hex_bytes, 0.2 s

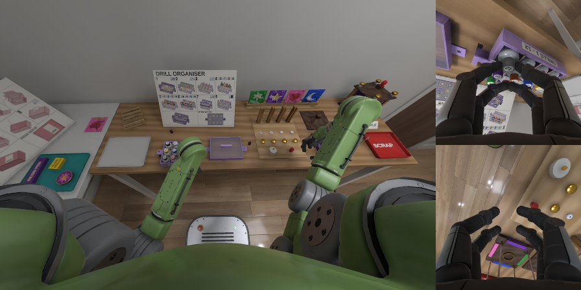R 417 566 314, 0 100 0, -50 0 87, 26, tips 18 -21 146, 18 21 147, -18 21 147, -18 -21 147. L -145 617 332, -25 87 43, -86 0 -51, 15, tips 19 16 146, 18 -16 147, -18 -6 143, -18 6 143. Base. Camera 685, 0 85 53, 100 0 0

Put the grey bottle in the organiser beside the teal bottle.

800800800800800800CAE8008008008008008008008008008008008008197FE82C800800800FEF800800800800800800800800800800800800800800800
